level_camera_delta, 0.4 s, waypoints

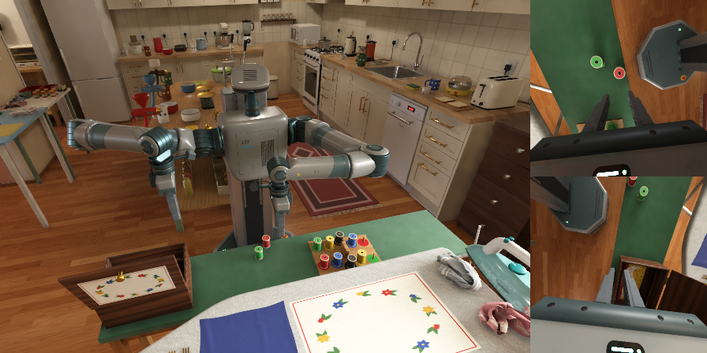R -308 597 725, 1 100 0, 29 0 -96, 20. L 32 744 802, 1 100 0, -15 0 99, 43. Base. Camera 1633, -2 54 84, 100 3 0

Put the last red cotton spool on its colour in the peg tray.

R500500500500501499500 L452510501500501500500 B500500500
